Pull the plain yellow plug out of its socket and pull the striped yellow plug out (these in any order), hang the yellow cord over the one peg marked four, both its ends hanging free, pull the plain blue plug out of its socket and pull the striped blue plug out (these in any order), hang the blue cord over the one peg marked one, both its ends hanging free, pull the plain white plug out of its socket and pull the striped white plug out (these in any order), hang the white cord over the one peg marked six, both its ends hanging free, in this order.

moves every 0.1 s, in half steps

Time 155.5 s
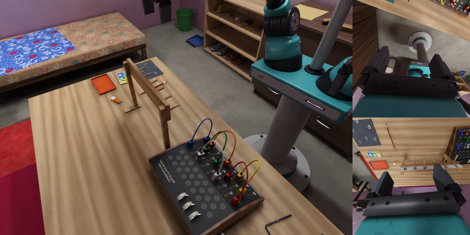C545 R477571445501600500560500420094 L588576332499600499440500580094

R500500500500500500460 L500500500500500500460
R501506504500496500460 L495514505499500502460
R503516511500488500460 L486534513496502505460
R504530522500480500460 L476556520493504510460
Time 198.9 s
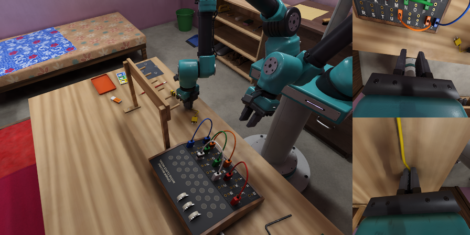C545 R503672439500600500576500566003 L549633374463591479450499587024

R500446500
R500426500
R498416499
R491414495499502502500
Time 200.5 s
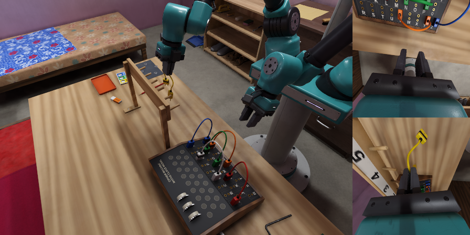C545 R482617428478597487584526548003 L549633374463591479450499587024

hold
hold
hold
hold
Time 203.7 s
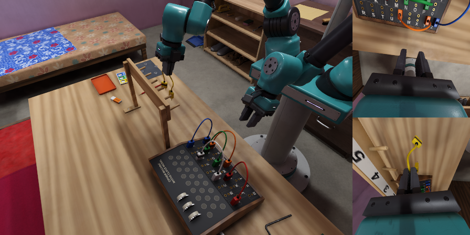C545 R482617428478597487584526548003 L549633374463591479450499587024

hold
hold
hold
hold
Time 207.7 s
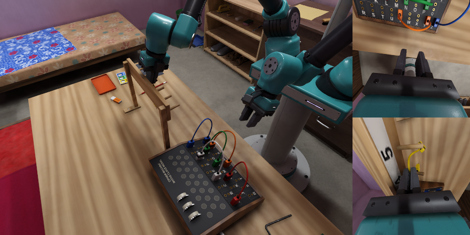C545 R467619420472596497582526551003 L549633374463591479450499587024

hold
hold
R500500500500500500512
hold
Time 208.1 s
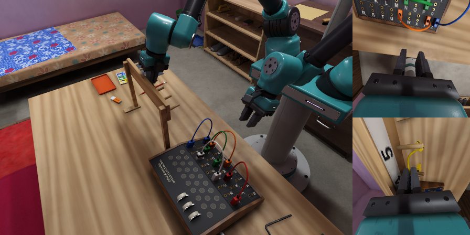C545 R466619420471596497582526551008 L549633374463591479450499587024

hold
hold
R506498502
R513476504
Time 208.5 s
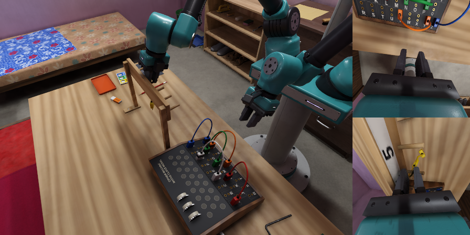C545 R467619420471596497582526551015 L549633374463591479450499587024

R524458509
R547464524
R566478539502500499517
R580488549
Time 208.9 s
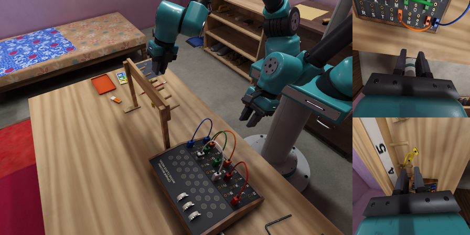C545 R476611425471596497582526551019 L549633374463591479450499587024

R580494549500500500500
R569496542
R546500528
R523500515
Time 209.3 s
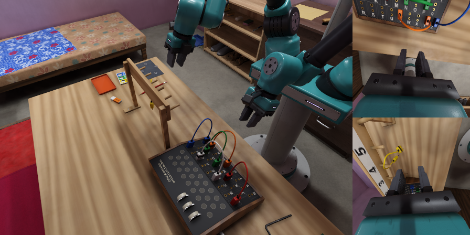C545 R491611434471596497582526551032 L549633374463591479450499587024

R505500504
hold
R500500500
hold
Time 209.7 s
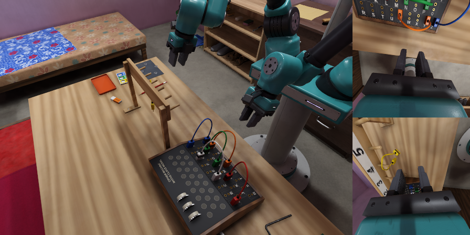C545 R492611434471596497582526551032 L549633374463591479450499587024

hold
hold
hold
hold
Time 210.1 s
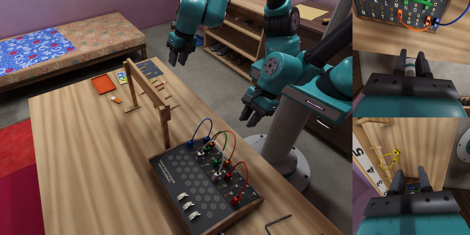C545 R492611434471596497582526551032 L549633374463591479450499587024

hold
hold
hold
hold
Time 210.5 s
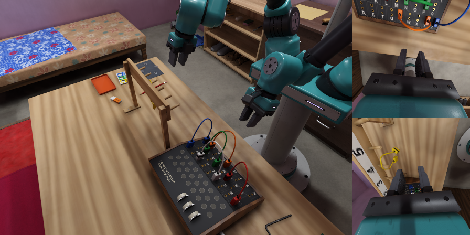C545 R492611434471596497582526551032 L549633374463591479450499587024

hold
hold
hold
hold
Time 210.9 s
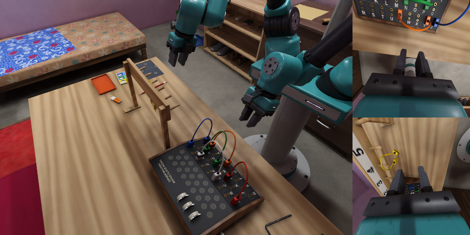C545 R492611434471596497582526551032 L549633374463591479450499587024

hold
hold
hold
hold
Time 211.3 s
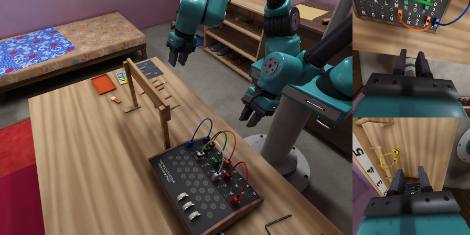C545 R492611434471596497582526551032 L549633374463591479450499587024

hold
hold
hold
hold
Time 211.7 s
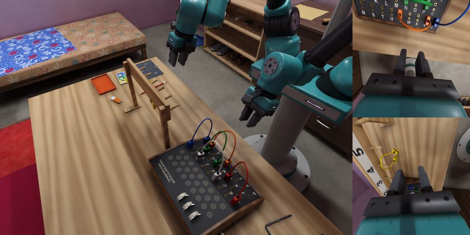C545 R492611434471596497582526551032 L549633374463591479450499587024

hold
hold
hold
hold
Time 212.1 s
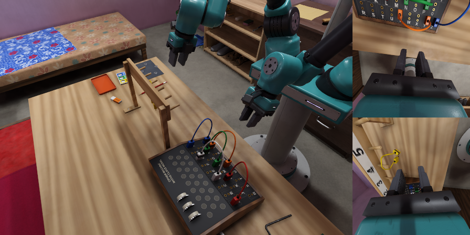C545 R492611434471596497582526551032 L549633374463591479450499587024

hold
hold
hold
hold
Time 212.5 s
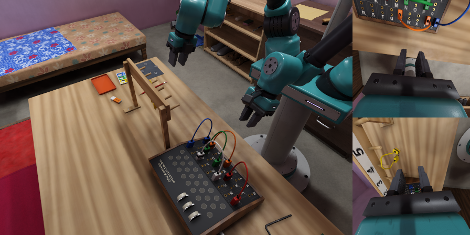C545 R492611434471596497582526551032 L549633374463591479450499587024

hold
hold
R496508520501500496500 L475496514499500502497
R495518540500500494500 L449490527497500503500
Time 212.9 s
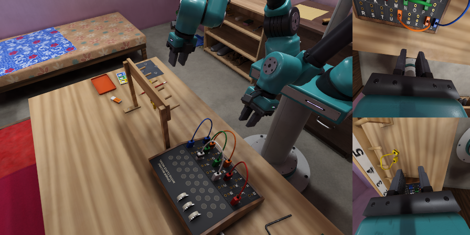C545 R491611435472596498582525551032 L548633375462590479450499587024

R493528562500502492500 L428486542497500503500
R493532577501500488500 L421490544496500505500
R490538587502500486500 L429510532
R490538587501500488500 L449534513
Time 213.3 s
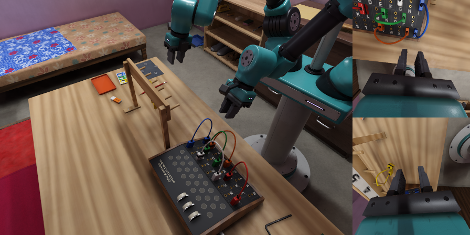C545 R490618452481598498584518551032 L532632383460589477450500587021

R490536587501500488500 L467552499499500502500
R490536588502502486500 L475560493
R491538585502502486500 L480562488
R490538587501500488500 L482562489
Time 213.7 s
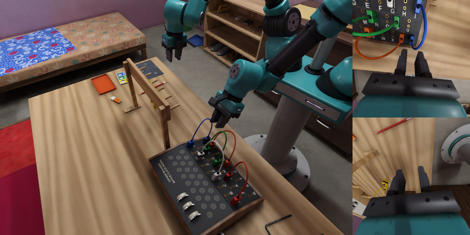C545 R488626471490600499586509550032 L525644382459588477450500587021

R491536585501500488500 L484552489
R491530574503500488500 L488536492
R494524559503500490500 L493522496
R496516543
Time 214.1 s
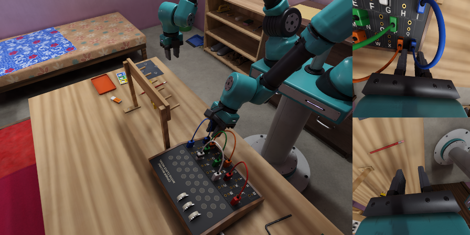C545 R486633487499600500586501550032 L523653380459588477450500587021

R496508520501500498500 L500500500
hold
R500500500
L500500500
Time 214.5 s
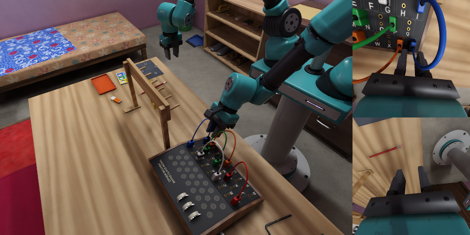C545 R486634489500600500586500550032 L523653380459588477450500587021

L498504499
L495516496
L489528495
L485534494
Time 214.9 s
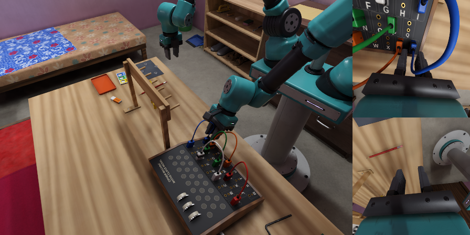C545 R486634490500600500586500550032 L521656379459588477450500587021

L486532492
L491518495
L496508499
hold
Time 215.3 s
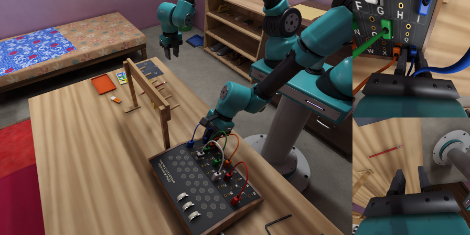C545 R486634490500600500586500550032 L519660378459588477450500587021

L500500500500500500479
L500500500
hold
hold
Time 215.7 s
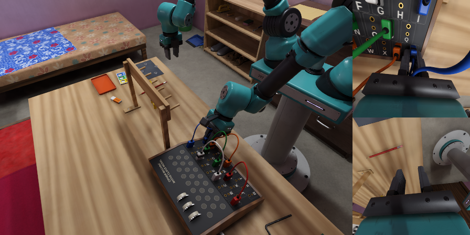C545 R486634490500600500586500550032 L519660378459588477450500587011

L500500500
L502492501
L504484501
L507478504
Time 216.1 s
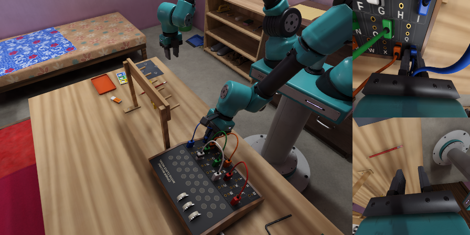C545 R486634489500600500586500550032 L520659379459588477450500587011

L509472505
L509468505
L511468505
L507480504
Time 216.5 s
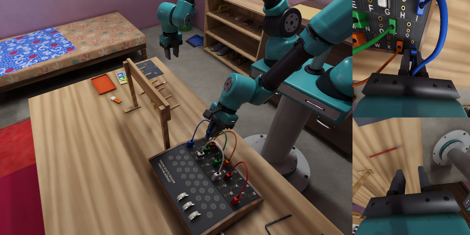C545 R486634489500600500586500550032 L522652380459588477450500587011

hold
L499500502
hold
L503500503
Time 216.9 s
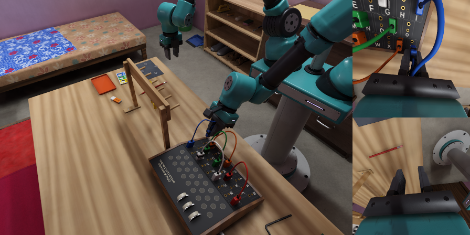C545 R486634490500600500586500550032 L522652380459588477450500587011

L525502513502500494500
L549508526505500491500
L548526528504500493500
L536544520504500495500
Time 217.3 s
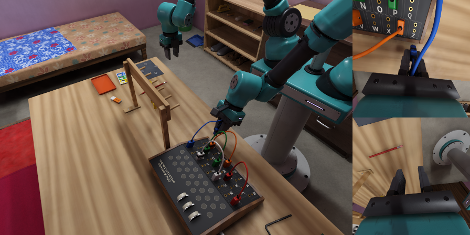C545 R486634489500600500586500550032 L531656385464591479450500587011

L520554512
L505550504501500498513
L501532498
hold
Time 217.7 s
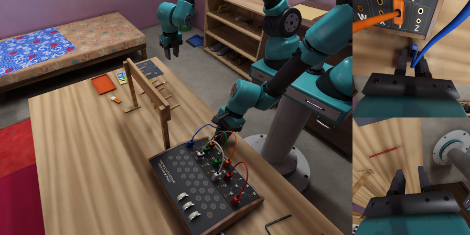C545 R486634489500600500586500550032 L532665386465591479450500587024

hold
L501494502
L510474507
L520450512
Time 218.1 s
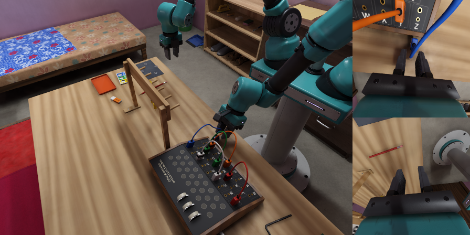C545 R486634490500600500586500550032 L534661387465591479450500587024

L527428516
L531414517
L525404513499500502500
L513408506499500504500
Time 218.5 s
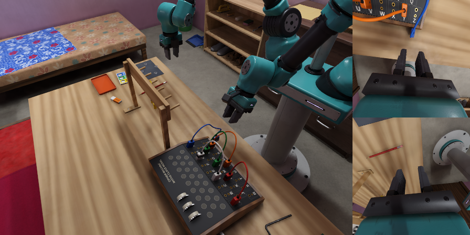C545 R486634489500600500586500550032 L539642390463591479450500587024

L493426496496500505500
L477450487496500505500
L480474490
L491490495
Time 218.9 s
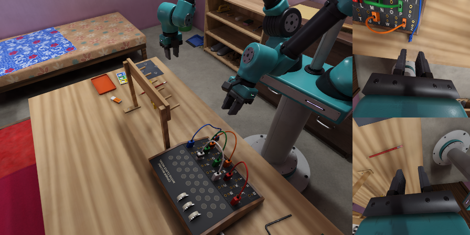C545 R486634490500600500586500550032 L536632388461589478450500587024

hold
L500500500
hold
hold
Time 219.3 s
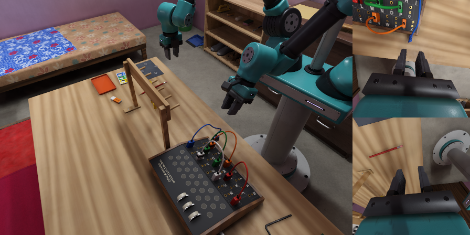C545 R486634489500600500586500550032 L536632388461589478450500587024

L479492488498500501497
L455480475496500505500
L436472463496498505500
L423468455496498507500
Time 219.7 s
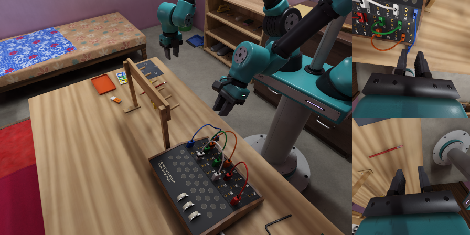C545 R486634490500600500586500550032 L525627382458588476450500586021

L416464453496500507500
L421470455496500507500
L434496463496500505500
L454526472497500503500
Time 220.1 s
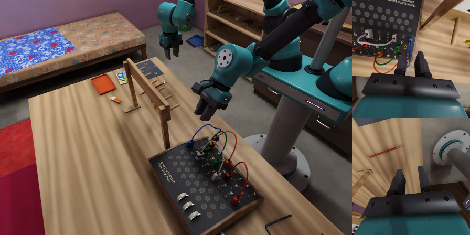C545 R486634490500600500586500550032 L510624373455585474450500587021

L466550480
L475562487
L479566488
L480564488
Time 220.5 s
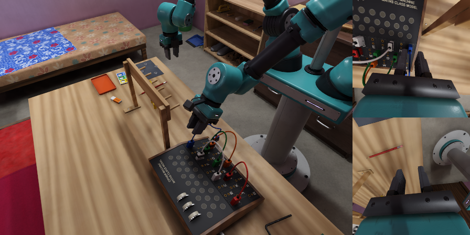C545 R486634489500600500586500550032 L504637370454585473450501587021

L484556491
L486542492
L491522495
L499510498
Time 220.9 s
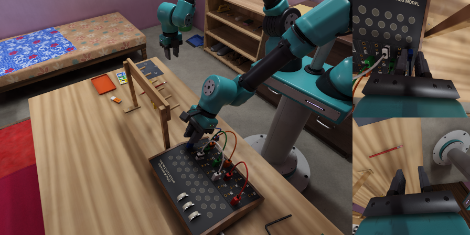C545 R486634490500600500586500550032 L502645368454585473450500587021

hold
hold
hold
L497512497
L493526496502500501500
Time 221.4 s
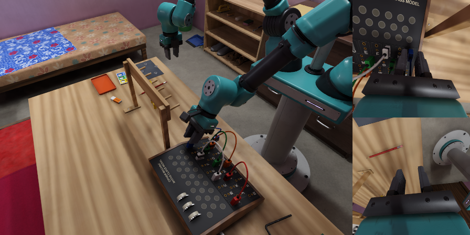C545 R486634490500600500586500550032 L502645368454585473450500587021

L493532496
L495528496
L496516499
L498504499
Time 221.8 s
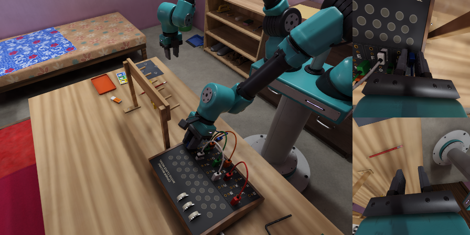C545 R486634489500600500586500550032 L500652367454585474450500587021

hold
L500502500500500500479
hold
hold
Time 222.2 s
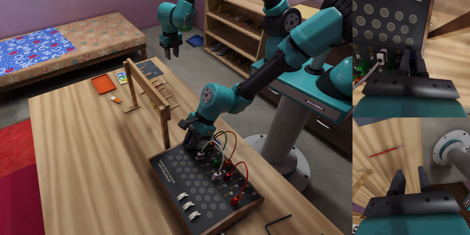C545 R486634490500600500586500550032 L500652367454585474450500587012

hold
L502496501
L504488501
L507480504
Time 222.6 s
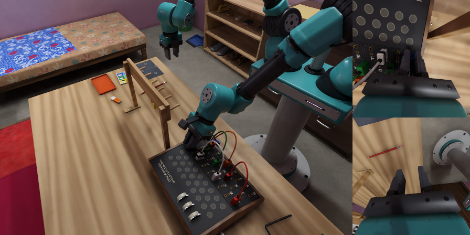C545 R486634489500600500586500550032 L500651367454585474450499587011

L509474505
L509468505
L511466505
L509472507
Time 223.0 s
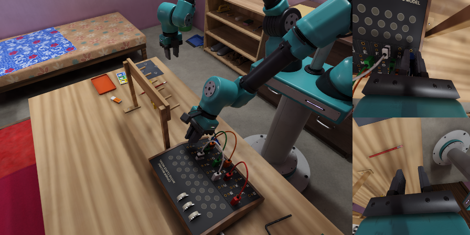C545 R486634489500600500586500550032 L502645368454585474450499587011

L505486504
hold
hold
hold
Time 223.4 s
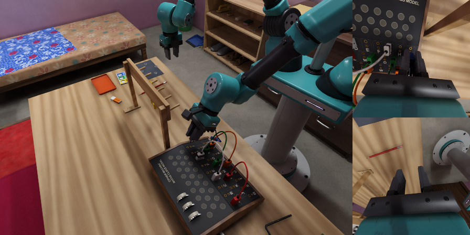C545 R486634490500600500586500550032 L503643369454585474450500587011

L507474504
L516448509
L528428518501500498500
L537432529502500494500
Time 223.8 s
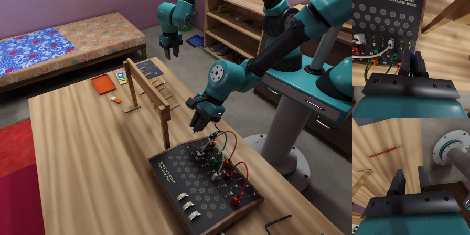C545 R486634490500600500586500550032 L508632372454585474450499587011

L553458548506500487500
L556496568510500480500
L525526580512500480500
L490546587511500482500
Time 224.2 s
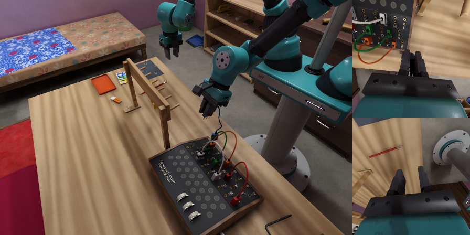C545 R486634489500600500586500550032 L515632387465592481450499587011

L462554583510500486500
L449552577511500491500
L448552575513500497500
L452552576517500505500
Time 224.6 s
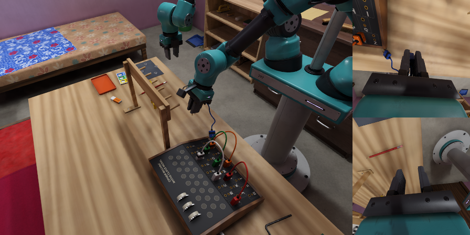C545 R486634489500600500586500550032 L504644404470595490450494586011

L455552577522500510500
L455552577523500513500
L458548573523500515500
L462546568521500512500
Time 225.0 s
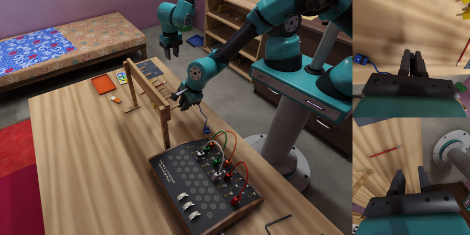C545 R486634490500600500586500550032 L495655420461592505451475584011

L470538554514500508500
L475534545507500504500
L478530540503500503500
L480526534
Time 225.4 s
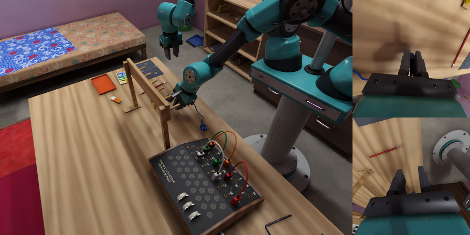C545 R486634489500600500586500550032 L489662430459591510452469582011

L489514518
L496504505
hold
hold
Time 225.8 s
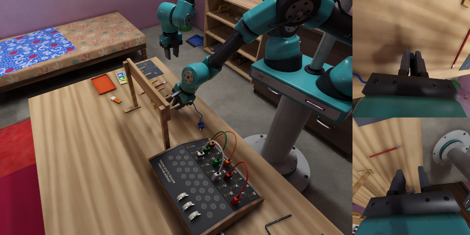C545 R486634489500600500586500550032 L488663432458590510452469582011

L500500500500500500513
hold
hold
hold
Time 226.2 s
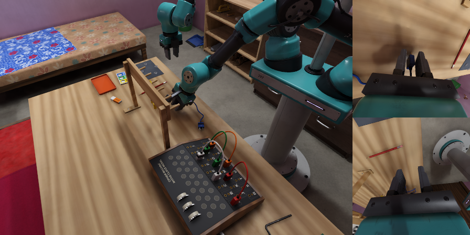C545 R486634490500600500586500550032 L488663432458590510452469582024

L502496501
L511478499
L520454495
L529432492
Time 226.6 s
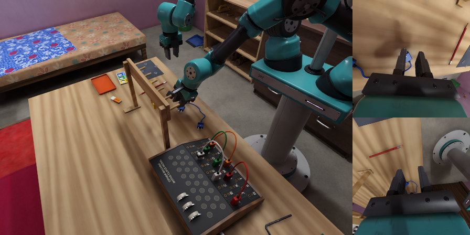C545 R486634489500600500586500550032 L491657431458590510452469582024

L538416490
L544412485
L544416477497500497500
L547428459491500493500
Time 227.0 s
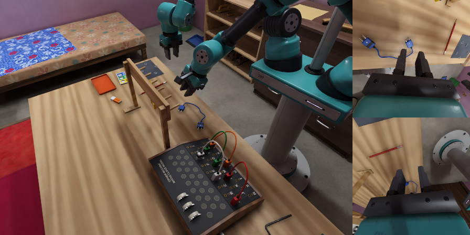C545 R486634490500600500586500550032 L501638427459591509452471583024

L549436443488500492500
L550450427484500491500
L551458417482500489500
L550464412482500489500
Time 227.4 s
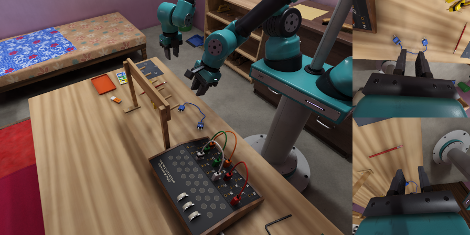C545 R486634489500600500586500550032 L511628413464593499451482585024

L549466414482500489500
L550474410484500491500
L548482412486500492500
L547490407489500495500
